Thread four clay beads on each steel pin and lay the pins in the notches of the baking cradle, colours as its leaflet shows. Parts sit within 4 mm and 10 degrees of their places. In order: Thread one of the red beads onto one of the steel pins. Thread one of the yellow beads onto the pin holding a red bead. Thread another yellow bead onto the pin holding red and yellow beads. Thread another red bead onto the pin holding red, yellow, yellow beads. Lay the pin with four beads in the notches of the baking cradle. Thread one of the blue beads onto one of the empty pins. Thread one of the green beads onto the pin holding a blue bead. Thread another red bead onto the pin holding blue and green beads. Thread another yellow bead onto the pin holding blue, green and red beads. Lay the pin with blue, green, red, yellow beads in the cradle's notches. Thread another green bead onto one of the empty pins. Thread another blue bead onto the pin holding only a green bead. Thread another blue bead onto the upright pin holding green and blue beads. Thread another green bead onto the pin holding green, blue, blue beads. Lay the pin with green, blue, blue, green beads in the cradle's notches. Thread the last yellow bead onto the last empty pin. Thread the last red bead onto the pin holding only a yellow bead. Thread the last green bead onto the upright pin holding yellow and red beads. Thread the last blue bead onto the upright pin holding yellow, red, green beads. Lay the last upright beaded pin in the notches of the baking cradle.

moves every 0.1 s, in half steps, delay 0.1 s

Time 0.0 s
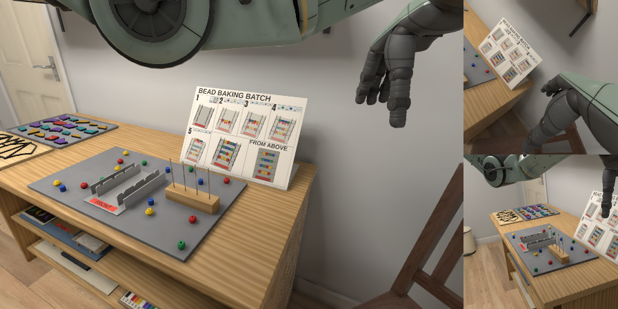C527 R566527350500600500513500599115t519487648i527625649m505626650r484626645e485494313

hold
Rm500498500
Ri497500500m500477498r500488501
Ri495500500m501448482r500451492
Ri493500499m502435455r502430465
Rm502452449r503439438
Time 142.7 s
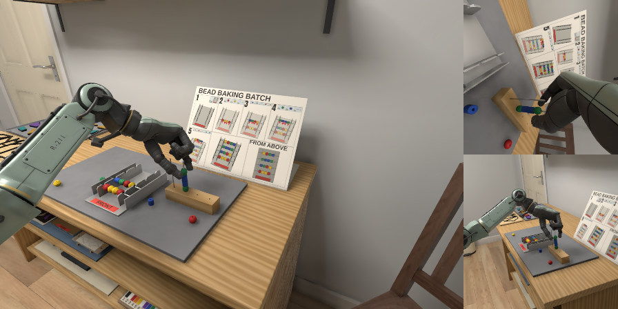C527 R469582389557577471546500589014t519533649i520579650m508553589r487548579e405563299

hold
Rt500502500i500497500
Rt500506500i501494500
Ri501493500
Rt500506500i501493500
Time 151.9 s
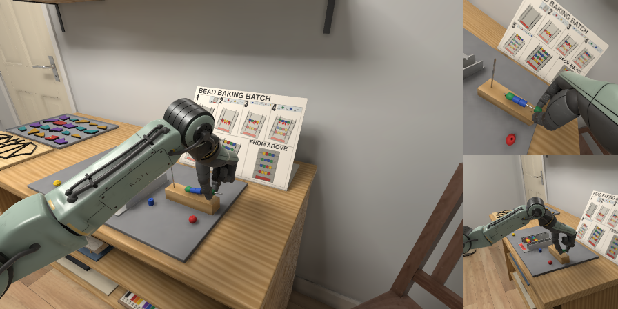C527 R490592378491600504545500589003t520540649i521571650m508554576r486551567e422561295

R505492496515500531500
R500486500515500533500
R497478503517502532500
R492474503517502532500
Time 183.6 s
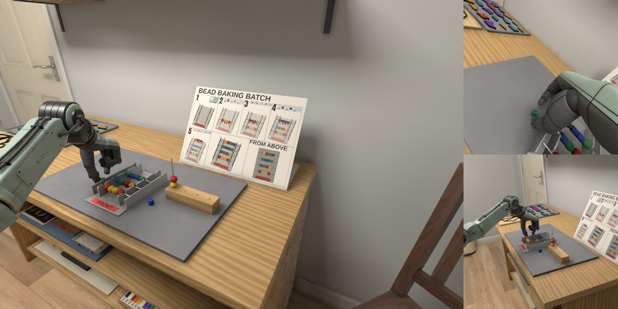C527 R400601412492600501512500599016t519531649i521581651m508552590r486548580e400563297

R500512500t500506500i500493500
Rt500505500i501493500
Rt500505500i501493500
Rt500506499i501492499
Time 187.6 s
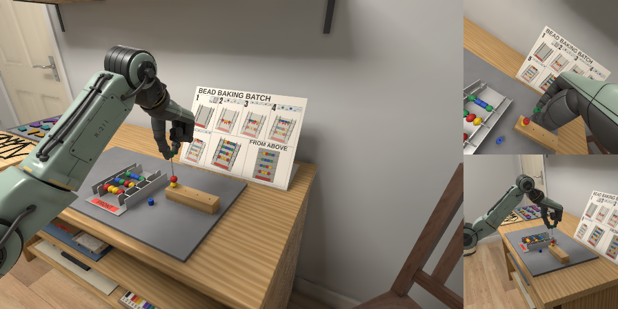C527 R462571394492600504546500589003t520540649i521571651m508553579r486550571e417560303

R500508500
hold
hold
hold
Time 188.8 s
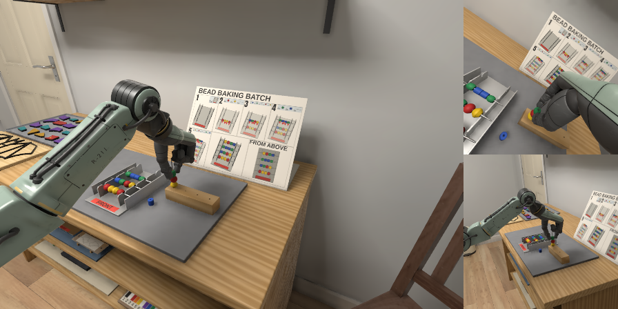C527 R462585393492600504546500589007t519538649i521573651m508553579r486550571e413563297

Rm500498505r500499506
Rt500497500i499504499m500499505r500499507
Rm500499504r500500505
R500496500t500503500i500497500m500501505r500500504
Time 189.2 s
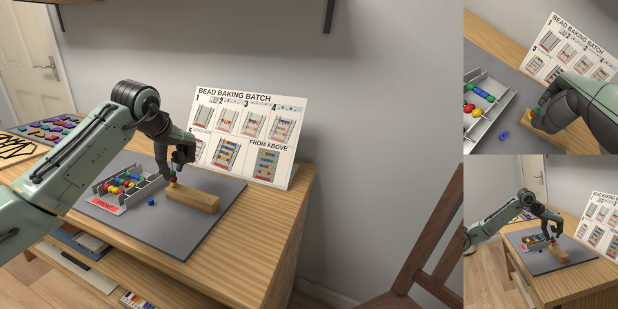C527 R462585393492600504546500589016t519531649i520581650m508552585r486548577e413563297

R500476500t501506499i501496499r500500501
R500454500t500503500i500499500r500500501
R497430497500502500500t500502500i500499500
R489420493498504501500t500504499i500496499m500500498r500500498
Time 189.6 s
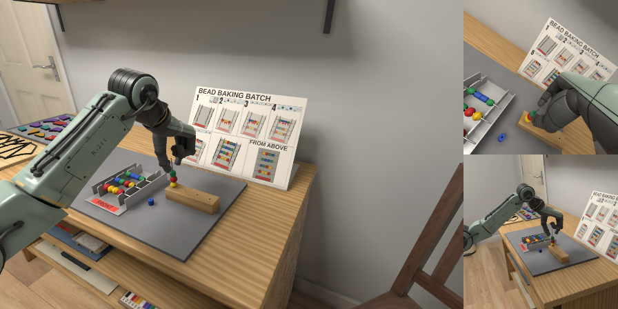C527 R462578393492600504546500589011t520535649i521579650m508552589r486548579e414562298

R471452482498504501500t500500499i500499500m499500500r500500501
R453502472500504500500t500499500r500500501
R452548470500506500500m500500502r500500501
R458578474498506501500t500498501m500500501
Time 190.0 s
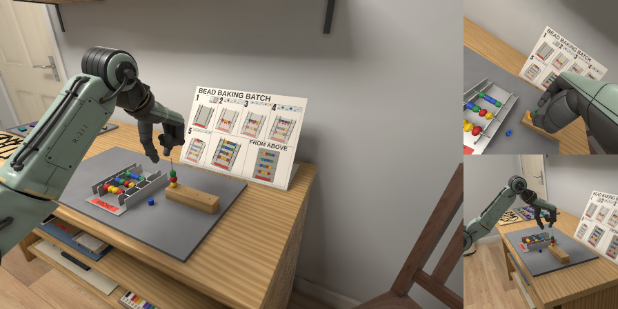C527 R455572389493600505549499587010t520536648i521578650m508552589r486548580e412562298

R465592478498504501500
R473594482500504500500
R483582487
R489562493503502501500
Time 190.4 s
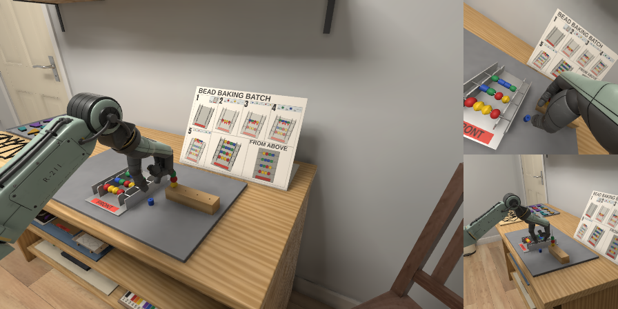C527 R448592384493600504552501585012t519534649i521578650m508552590r486548580e403565284

R495534497
R497510499500502500500
hold
hold
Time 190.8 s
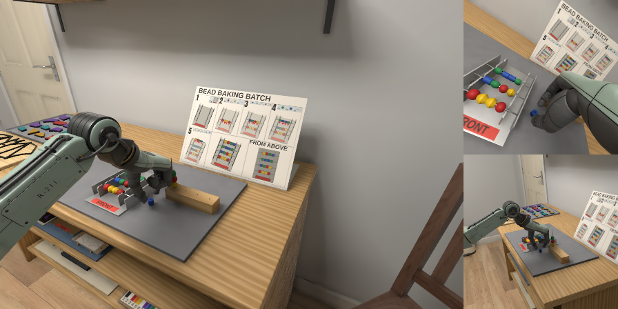C527 R447598384492600505553500585012t519534649i521578650m508552590r486548580e401565280

R499508498
R499518498
R499522498
R500520500
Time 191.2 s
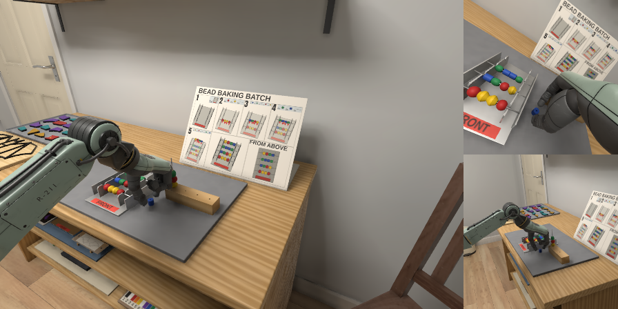C527 R446601383492600504553500585012t519534649i521578650m508552590r486548580e400565279

R500512500
R500504500
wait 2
R500502500t500504500i500497500
R500506500t500506500i500496500
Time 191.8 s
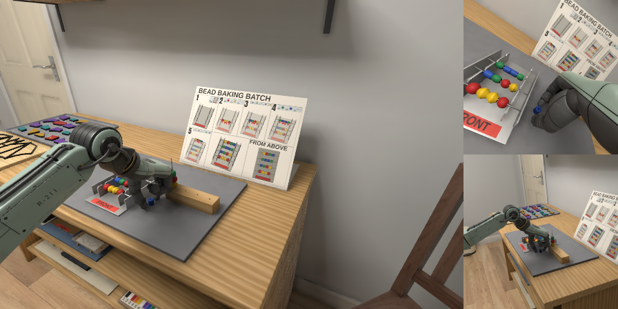C527 R446603383492600505553500585012t519534649i521578650m508552590r486548580e400565278

Rt500506500i500495500
Rt500505500i501495500
Rt500506500i501495500
Rt500505500i501495500
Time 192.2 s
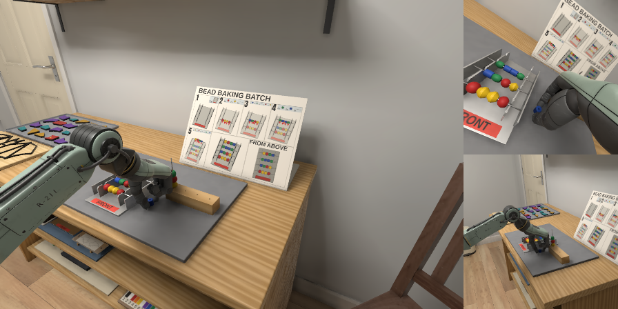C527 R446604383492600505553500585004t520540649i521573650m508552590r486548580e400565278

Rt500503499i500498499
Rt500506497i500495498m500500497r500500497
Rm500500496r500500496
Rt501508498i501493499
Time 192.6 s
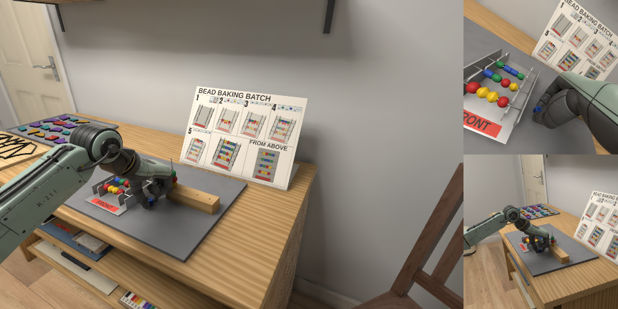C527 R446604383492600505553500585002t520541649i521572650m508552589r486548579e400565278

R500500500m500500496r500500497
R500496500m500500496r500500497
R500488500i501494498m500500496r500500497
R502460499500498500500m500500496r500501497
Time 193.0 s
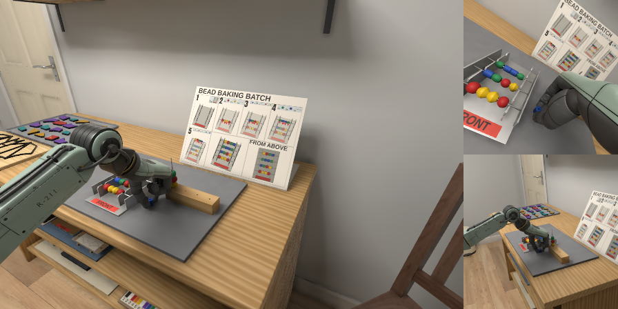C527 R446603383492600505553500585001t519542649i521571651m508553584r486549574e400565278

R506430498500496500500
R513410494500496500500
R520402489500496500500m500501499r500501498
R534404489498494501500
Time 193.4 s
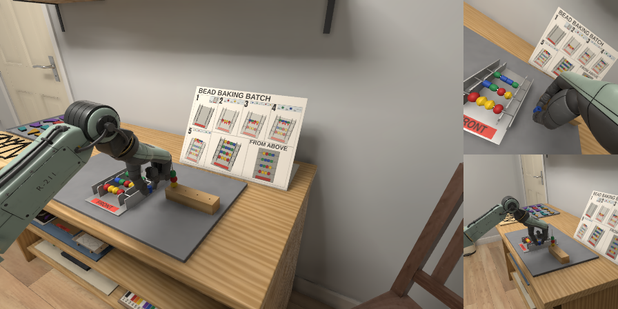C527 R448590382493600505552499586001t519542649i521571650m508553580r486549572e402565282

R549412490498492501500
R566430509498494501500
R574452532498494501500
R558480546
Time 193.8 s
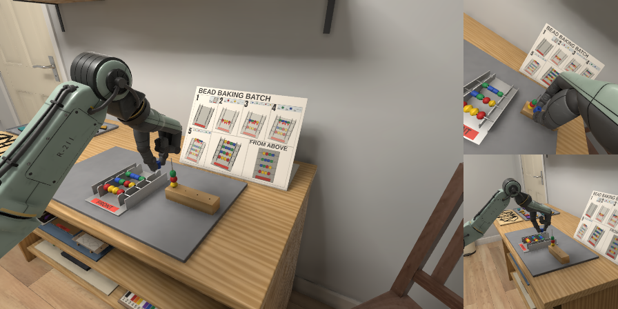C527 R458571382493600505548499588002t519542649i521571650m508554579r486550570e411563293

R535500547500498500500
R514504529
hold
R498500501
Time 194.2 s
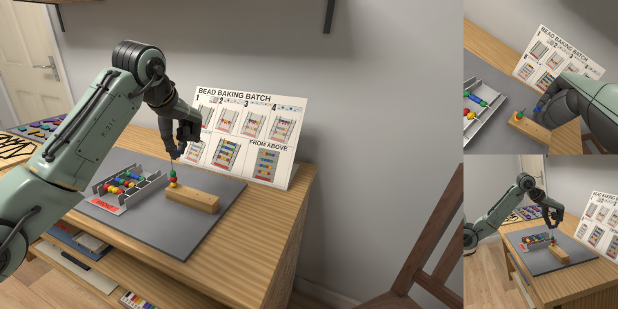C527 R467569390492600504546500589002t519542649i521571650m508554579r486550570e419560303

hold
R496502501
R484502508
R473502515
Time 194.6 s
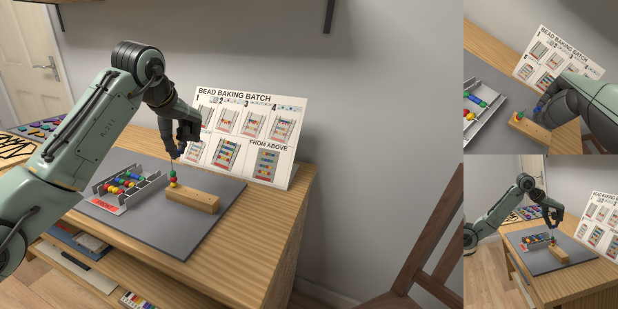C527 R467569391492600504546500589002t519542649i521571650m508554579r486550570e419560302

R475504515
R482508510
R492510503
R498510501
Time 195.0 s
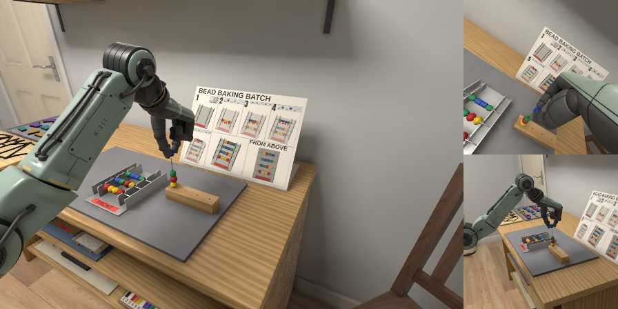C527 R462570393492600504546500589002t519542649i521571650m508554579r486550570e417560303

R500512500
R500512500
R500508500
hold
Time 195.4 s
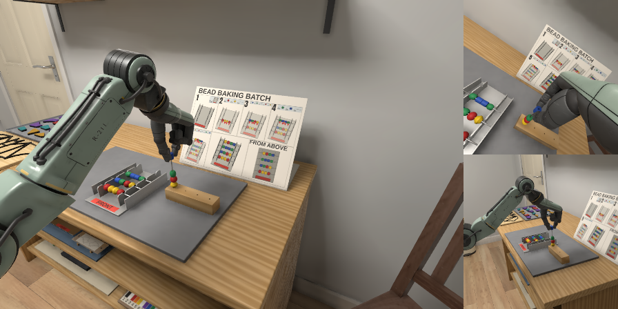C527 R462572393492600504546500589002t519542649i521571650m508554579r486550570e416561301

hold
hold
R499516498t501503499i500497499
R501534497t501500500i500499500
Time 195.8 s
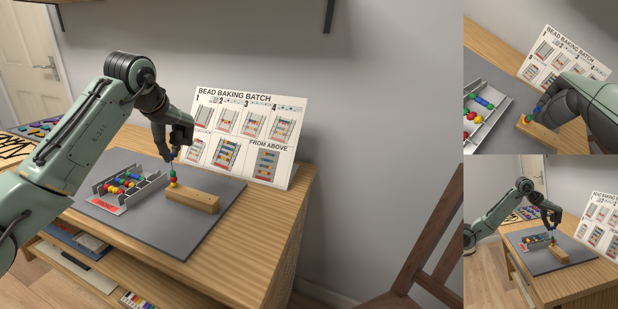C527 R462573394492600504546500589002t519542649i521571650m508554579r486550570e416561301

R501538497t500499500i500501500
R499532498
R499518498t500499500i500501500
Rt500499500i500501500
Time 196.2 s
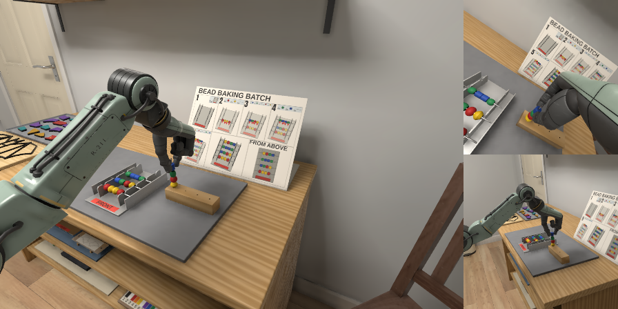C527 R462581393492600504546500589004t519540649i521573651m508554579r486550570e414562298

Rt500495500i499505500m500500501r500500501
R500500500t500493500i499507500m500500502r500499505
Rm500501504r500499506
Rm500499507r500499506
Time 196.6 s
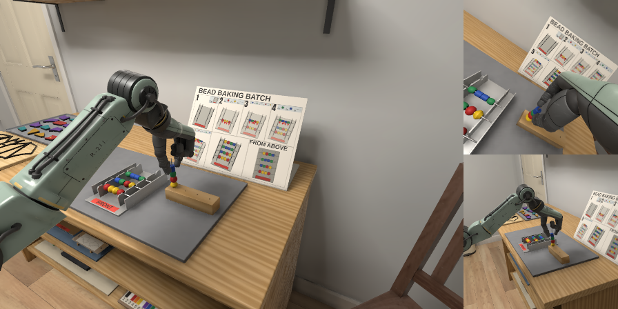C527 R462581393492600504546500589012t519535649i521578651m508554581r486550573e413562298

Rr500499505
R500500500499500498500t500501500i500498500m500499505
R498500501495500491500
R497500503489500480500m500500502r500500501
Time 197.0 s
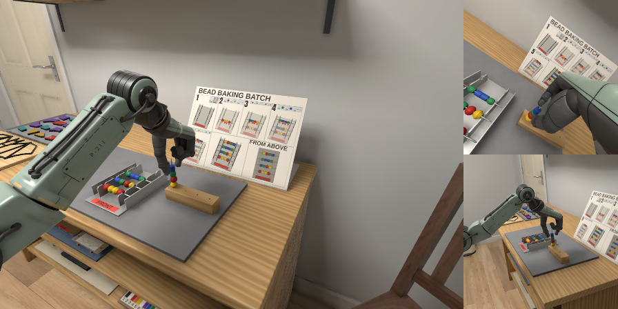C527 R462581393494600504546500589014t519533649i521579651m508553588r487548579e413562298

R493498504486500471500i500499499
R491498505483498468500
R493502504483500468500
R493502504483500468500
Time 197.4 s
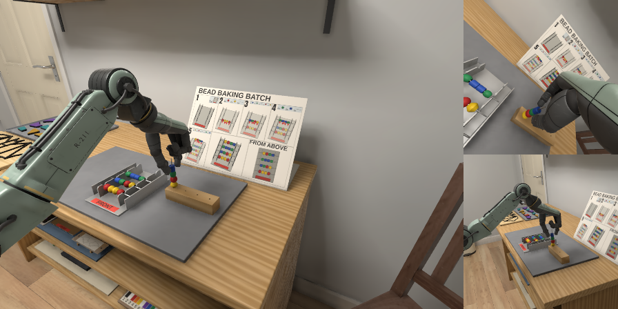C527 R462581393515599492545500589012t519534649i521577650m508553589r487548579e411562299

R492504503482500466500
R493504504482500466500
R492506503483500468500
R493506504485500467500
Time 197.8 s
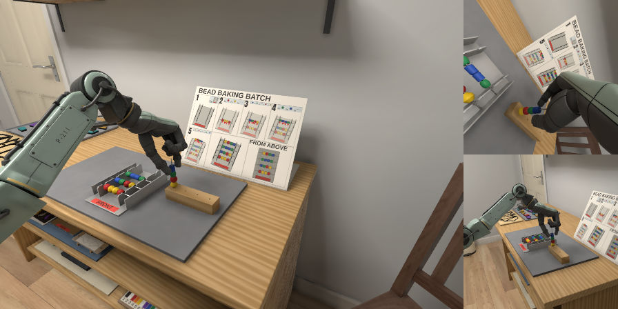C527 R461581394540589479546500589012t519534649i521578650m508553589r487548579e407562301

R493506504486498471500
R494506502488498477500
R498504501493500485500
hold
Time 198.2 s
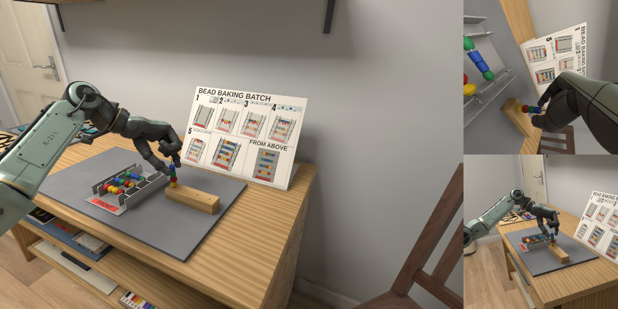C527 R461582394557577471545500589012t519534649i521578650m508553589r487548579e404562301

hold
Rt500502499
Rt500506500i500497501
hold
Ri500495500
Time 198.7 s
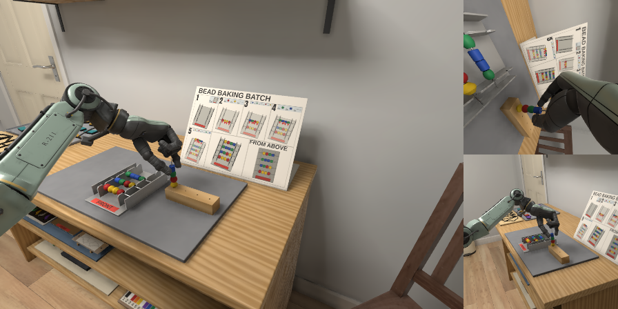C527 R461582394557577471545500589008t519537649i521577650m508553589r487548579e403562301

Rt500505500i501493500
Rt500505500i501493500
Rt500503500i501496500
Rt501504498i501496498
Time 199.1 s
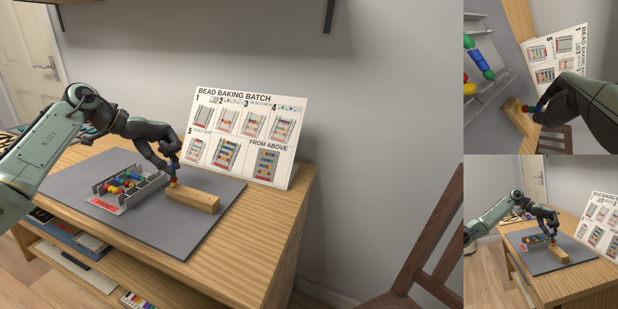C527 R461582394557577471545500589002t519541650i521571651m508553589r487548579e403562301

Rt501508497i501493497m500500496r500500497
Rr500500496
Rt501509498i501492498
R500500500501500502500t501508498m500500496r500500497
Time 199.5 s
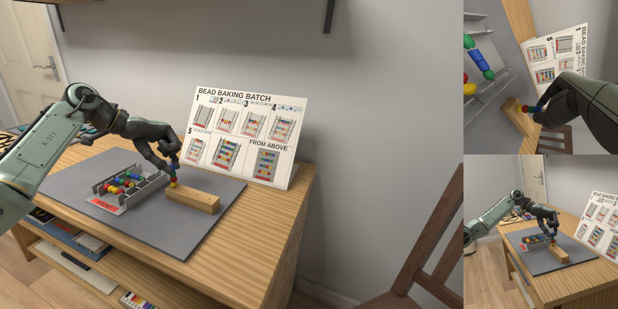C527 R461582394557577471545500589001t519542649i521571650m508553586r487548576e403562301

Rr500500497
hold
Rm500500496r500501497
R500500500501500502500
Rm500500496r500501497
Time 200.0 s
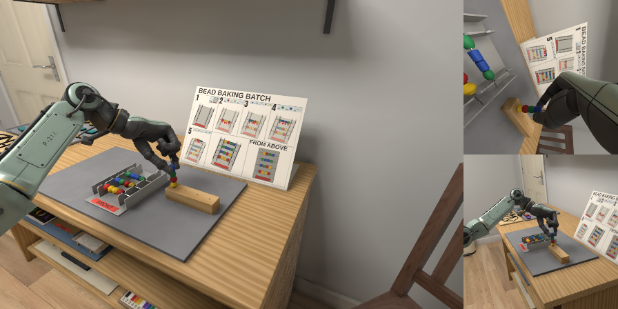C527 R461582394557577471545500589001t519542649i521571651m508553582r487549573e404562302

R502498499506500513500
R505496496513500525500m500501498r500501498
R505496496513500525500
R503492497510500518500
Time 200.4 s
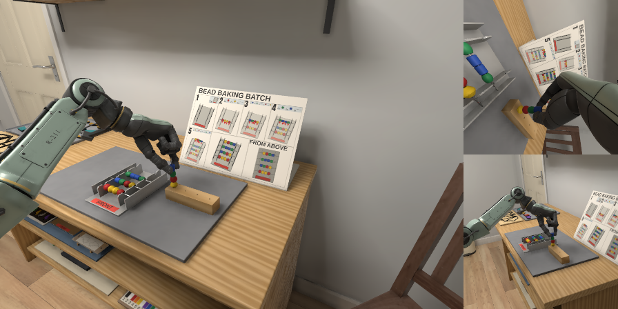C527 R461582394549584475545500589001t519542649i521571651m508553578r486550570e405562301

R502480499505500509500
R500466500
R498460501
R500462500
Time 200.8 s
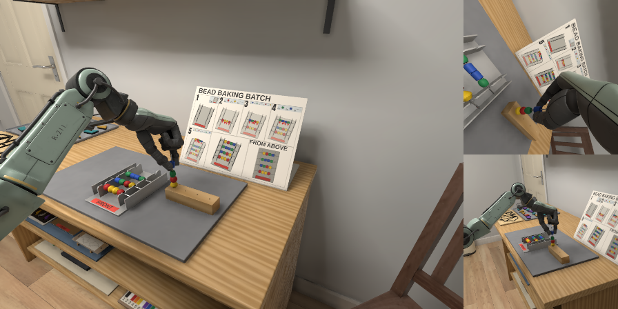C527 R461578393541589479545500589002t519542649i521571651m508554577r486550569e406562302

R500472500
R498490501
R498504501
R500508500
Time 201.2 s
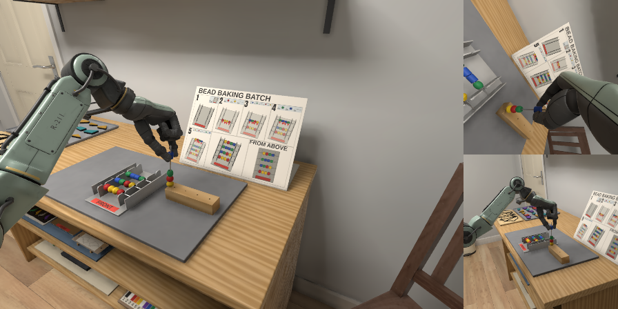C527 R461572393541589479545500589002t519542649i521571651m508554577r486551569e407561304

R500508500
R502506499
R502504499
hold
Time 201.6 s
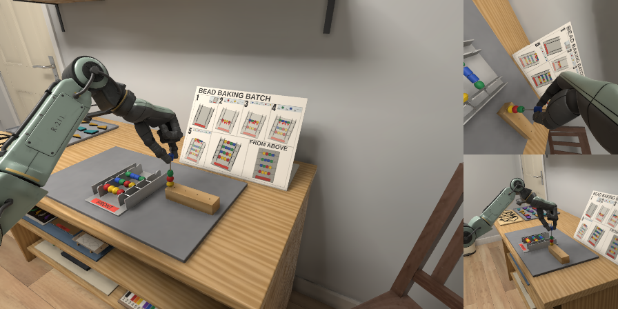C527 R461574394541589479545500589002t519542649i521571651m508554577r486551569e407561304

hold
R512504492501500504500
R527508485503500508500
R537510479505500509500
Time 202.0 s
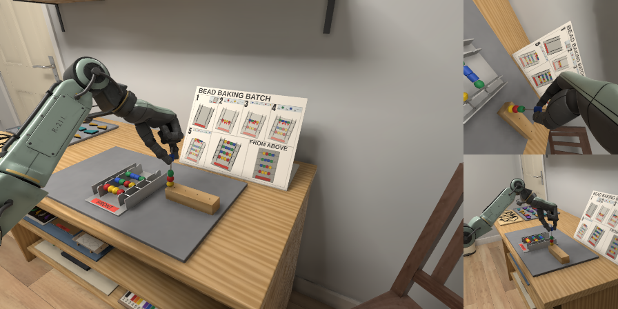C527 R462574393540589479545500589002t519542649i521571651m508554577r486551569e407562303

R541514478505500509500
R539518478505500509500
R538522481505500509500
R534528482504500507500
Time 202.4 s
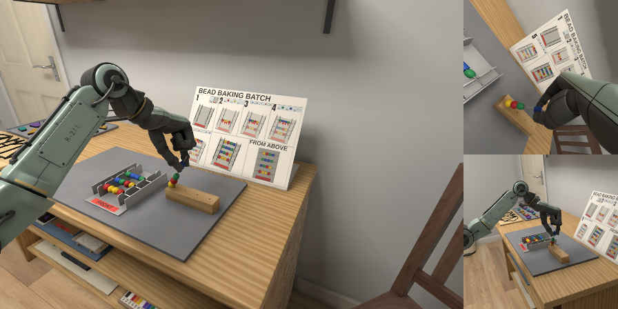C527 R470578388534593483545500589002t519542649i521571651m508554577r486550569e410562300

R532532481505500509500
R530534482506500511500t502508498r500501499
R527536487505500509500
R521540489505500509500
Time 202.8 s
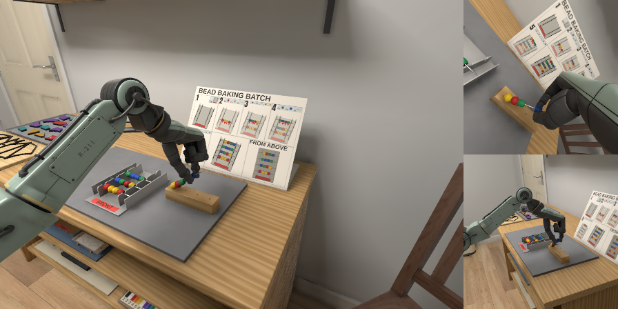C527 R477585384527595486545500589002t519542649i522571651m508554577r486551569e411563296

R516538490506500511500
R509524495
R502508499503500501500
hold
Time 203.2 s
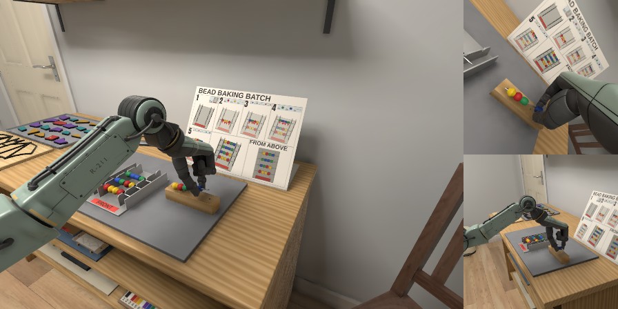C527 R481592383520597489545501589002t520542649i522571651m508554577r486551568e412563294

hold
hold
hold
hold
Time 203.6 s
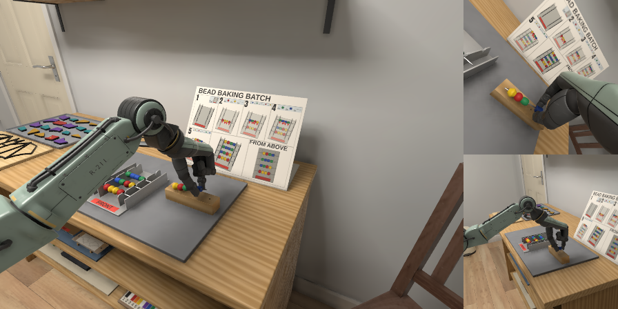C527 R481592383520597490545500589002t520542649i522571651m508554577r486551568e412563294

hold
hold
hold
hold
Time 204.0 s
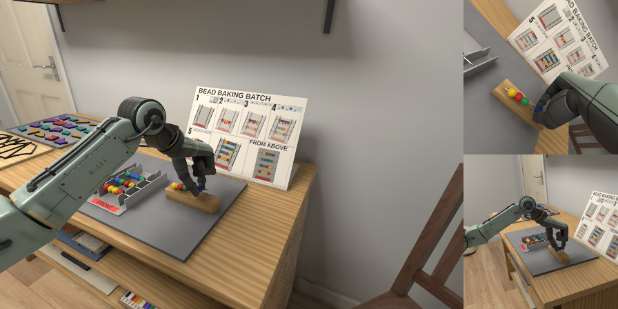C527 R481592383520597490545500589002t520542649i522571651m508554577r486551568e412563294

hold
hold
hold
hold
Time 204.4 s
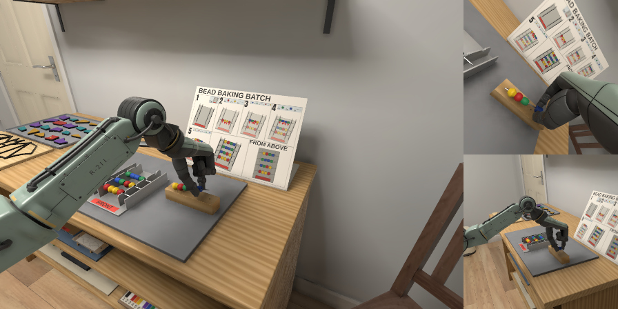C527 R481592383520597490545500589002t520542649i522571651m508554577r486551568e412563294

hold
hold
hold
hold
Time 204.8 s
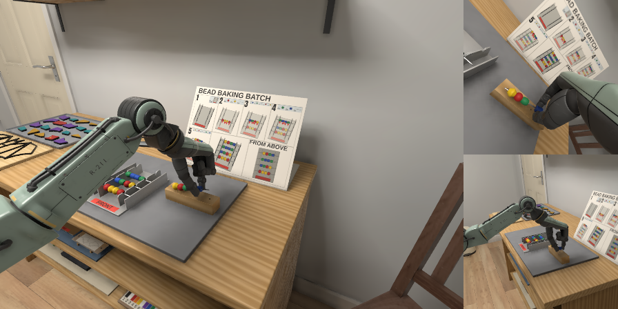C527 R481592383520597490545500589002t520542649i522571651m508554577r486551568e412563294

hold
hold
hold
hold
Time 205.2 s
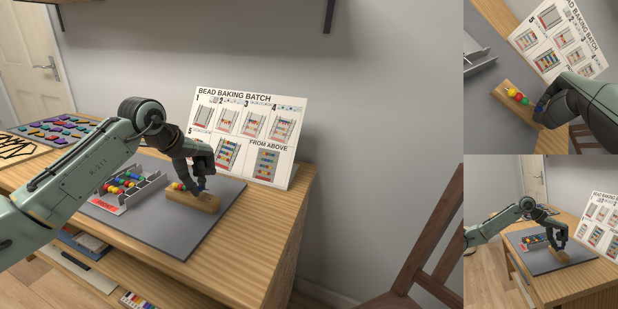C527 R481592383520597490545500589002t520542649i522571651m508554577r486551568e412563294

hold
hold
hold
hold
hold
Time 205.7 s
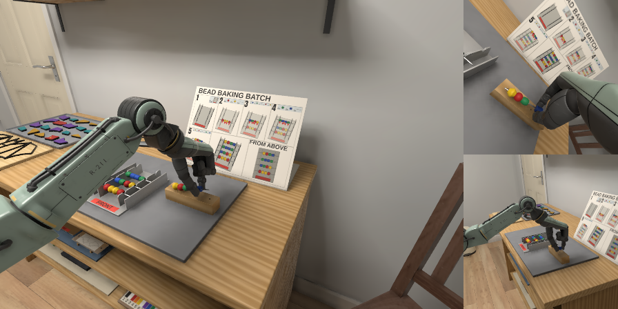C527 R481592383520597490545500589002t520542649i522571651m508554577r486551568e412563294

hold
hold
hold
hold
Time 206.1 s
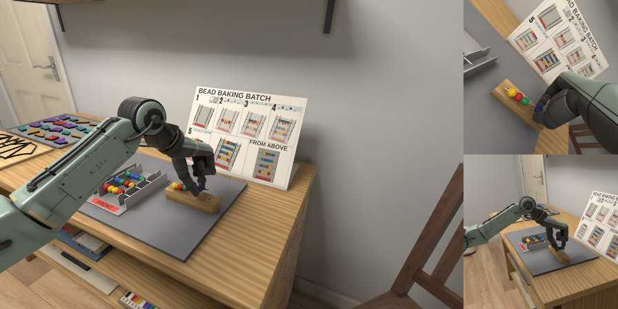C527 R481592383520597490545500589002t520542649i522571651m508554577r486551568e412563294

hold
hold
hold
hold
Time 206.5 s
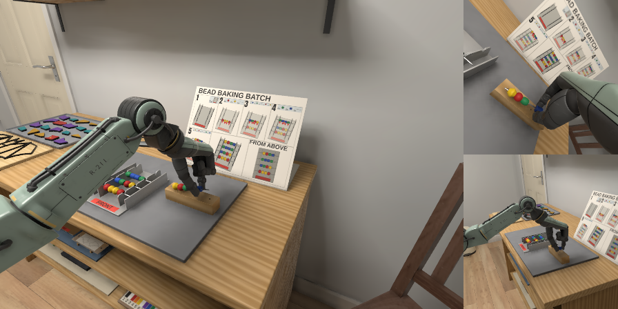C527 R481592383520597490545500589002t520542649i522571651m508554577r486551568e412563294

hold
hold
hold
R504498499506500513500
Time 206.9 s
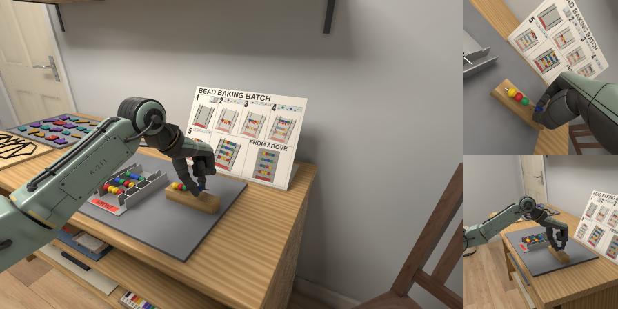C527 R481592383520597490545500589002t520542649i522571651m508554577r486551568e412563294

R507498496513500527500t501509498i501490497m500500499
R509496495515500531500
R507496496516500530500i502489496r500500499
R506494498517500532500i502490497m500500499
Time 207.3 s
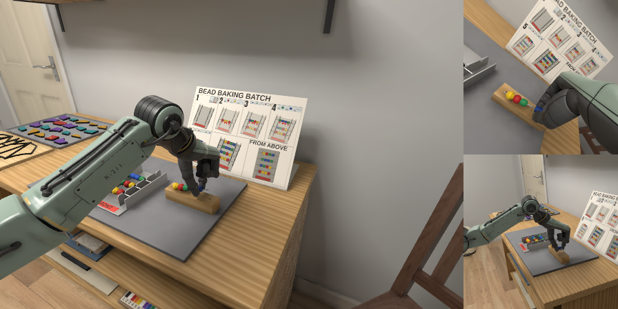C527 R481592383501600499545500589002t520542649i521571651m508554577r486551568e415563294

R506494498515500533500
R506494498515500533500
R506492498517500532500
R502484499516502530500
